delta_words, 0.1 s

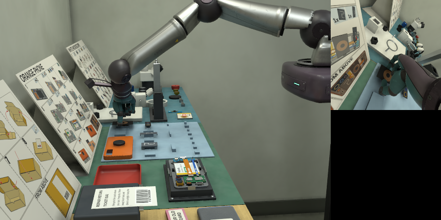R -168 393 1307, 0 100 0, -7 0 100, 23, tips 16 21 106, 17 73 108, 6 44 67, -10 41 60, -21 40 54. Base. Camera 406, -1 25 97, 100 2 0

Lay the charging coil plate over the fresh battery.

R right 8 up 19 near 10 close 15t500503499i500496499m500500500r500500500l500499500
